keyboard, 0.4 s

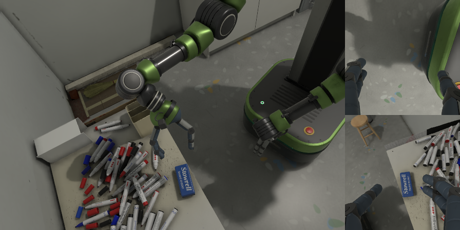R -99 708 308, 15 77 -62, -98 5 -18, 74, tips 0 -47 146, 12 45 147, -12 45 147. L 266 1114 495, 0 100 0, 70 0 72, 126, tips 0 75 145, 12 -74 147, -12 -74 147. Camera 1478, -13 85 51, 99 15 0

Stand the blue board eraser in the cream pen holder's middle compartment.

R> d1 f37 L> f37
